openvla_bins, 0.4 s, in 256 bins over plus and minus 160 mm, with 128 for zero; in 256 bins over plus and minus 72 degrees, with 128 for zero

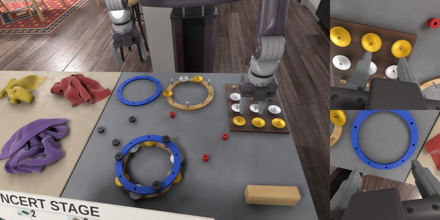R -135 -205 840, 11 69 71, -95 29 -14, 94. L 287 -4 696, 10 70 71, -99 -3 16, 49. Base. Camera 592, -10 -70 -71

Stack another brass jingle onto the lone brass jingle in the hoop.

129 128 128 128 128 128 255 150 146 129 128 128 128 133 128 128 128
